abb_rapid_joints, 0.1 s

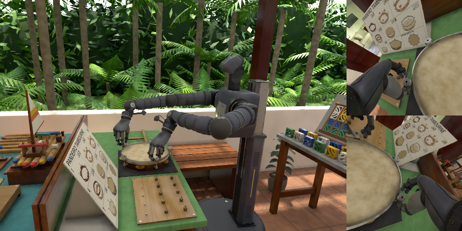R joints 86 3 -84 36 103 -58 -35, 706 31 74, 0 0 -100, 47 88 0, 32, tips 15 24 124, 24 71 125, 6 72 125, -10 41 66, -22 39 59. L joints 91 49 -96 114 53 -96 106, 537 244 74, 0 0 -100, -76 -65 0, 30, tips 15 -25 124, 23 -70 125, 6 -70 125, -10 -40 65, -21 -39 59. Torso joints 602. Base. Camera 652 1300 581, -17 -95 -26, -99 17 4
T_ROB_R: MoveAbsJ [85.7,2.7,-84.0,35.9,103.2,-58.2,-35.1], vmax, fine, tool0;
T_ROB_R: g_MoveTo 32.2;
T_ROB_R: Set_thumb [15.3,24.0,124.2];
T_ROB_R: Set_index [23.9,70.7,125.4];
T_ROB_R: Set_middle [6.0,71.6,124.8];
T_ROB_R: Set_ring [-10.1,40.6,65.7];
T_ROB_R: Set_little [-21.7,39.2,59.2];
T_ROB_L: MoveAbsJ [91.4,48.8,-96.2,114.4,53.3,-95.6,106.4], vmax, fine, tool0;
T_ROB_L: g_MoveTo 29.9;
T_ROB_L: Set_thumb [15.2,-25.4,123.5];
T_ROB_L: Set_index [23.4,-70.3,124.6];
T_ROB_L: Set_middle [6.1,-70.2,124.9];
T_ROB_L: Set_ring [-9.8,-40.1,65.3];
T_ROB_L: Set_little [-21.1,-39.0,58.8];
Set_torso [601.8];
Set_base [0.0,0.0,0.0];

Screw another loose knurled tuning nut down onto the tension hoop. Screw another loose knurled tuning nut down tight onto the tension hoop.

T_ROB_R: MoveAbsJ [85.5,2.6,-84.0,35.7,103.0,-58.0,-35.2], vmax, fine, tool0;
T_ROB_R: g_MoveTo 34.8;
T_ROB_R: Set_thumb [15.3,21.9,124.0];
T_ROB_R: Set_index [24.5,71.2,125.4];
T_ROB_R: Set_middle [6.0,71.2,124.8];
T_ROB_R: Set_ring [-10.2,40.9,65.6];
T_ROB_R: Set_little [-21.1,39.0,58.6];
T_ROB_L: MoveAbsJ [91.1,48.8,-96.3,114.4,53.0,-95.4,106.5], vmax, fine, tool0;
T_ROB_L: g_MoveTo 33.6;
T_ROB_L: Set_thumb [15.2,-22.5,124.8];
T_ROB_L: Set_index [23.9,-70.6,125.1];
T_ROB_L: Set_middle [6.0,-71.2,125.9];
T_ROB_L: Set_ring [-9.8,-40.2,66.3];
T_ROB_L: Set_little [-21.5,-39.0,59.8];
